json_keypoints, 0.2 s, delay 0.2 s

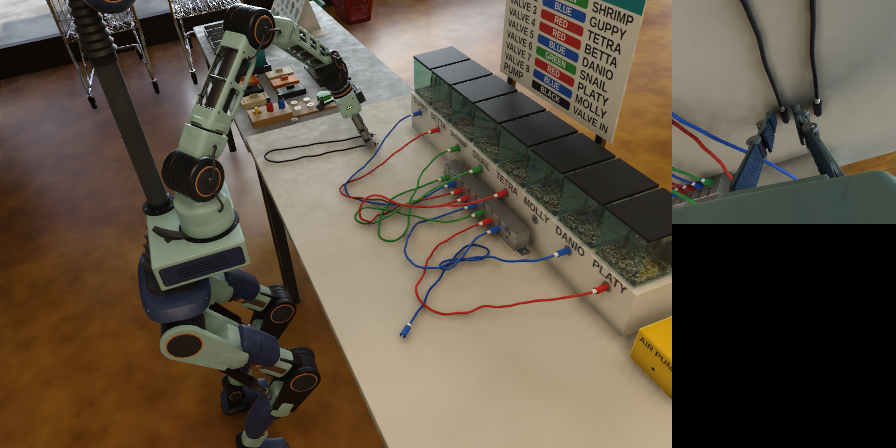R 563 301 29, 34 -6 -94, 19 98 0, 30. Base. Camera 71 -1128 929, 19 75 -63, 94 -32 -10
{"arm": {"points": [522.1, 308.5, 141.7, 557.9, 276.7, 28.9, 567.3, 325.5, 29.1]}, "base": [0.0, 0.0, 0.000]}

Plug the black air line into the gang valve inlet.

{"arm": {"points": [521.8, 308.7, 135.3, 557.6, 276.9, 22.6, 567.0, 325.7, 22.7]}}
